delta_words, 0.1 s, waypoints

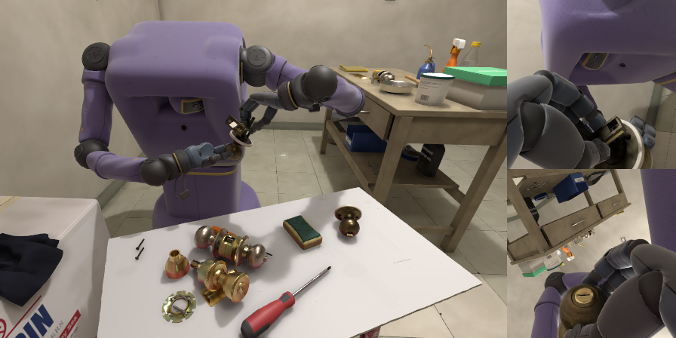R -56 293 623, 92 -36 -17, 24 16 96, 39, tips 17 12 106, 26 67 107, 7 67 106. L -7 220 624, -52 85 -4, 67 38 -64, 8, tips 17 -29 105, 26 -53 106, 7 -53 106. Camera 461, 1 48 87, 100 -1 0

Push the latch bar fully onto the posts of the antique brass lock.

R right 1 up 2 tipaway 0 close 15t506546480i500468486m500481495 L down 2 away 1 tipaway 5 ccw 7 close 8t506461475i500529481m500516492
